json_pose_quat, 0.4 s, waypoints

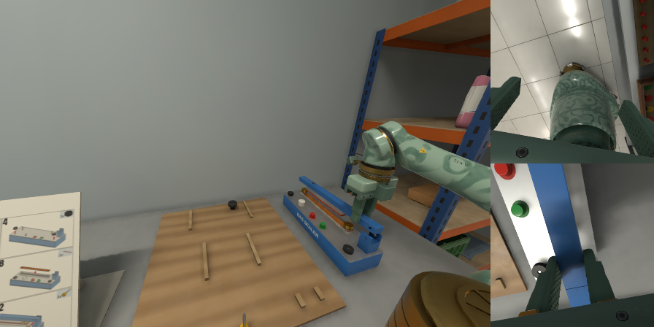R 253 -555 131, 1 0 -100, -50 -86 -1, 26. L 331 350 63, -7 -1 -100, 49 -87 -3, 110. Base. Head -46 20. Camera 222 -67 423, 65 -67 -35, -72 -70 0
{"right": {"position": [0.253, -0.555, 0.131], "rotation": [0.003, -0.966, 0.260, -0.006], "gripper": 0.026}, "left": {"position": [0.331, 0.350, 0.063], "rotation": [0.006, -0.966, -0.255, 0.035], "gripper": 0.110}, "base": [0.000, 0.000, 0.000], "head": [-0.800, 0.355]}

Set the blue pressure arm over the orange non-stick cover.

{"right": {"position": [0.253, -0.554, 0.130], "rotation": [0.026, -0.965, 0.259, -0.034], "gripper": 0.000}}
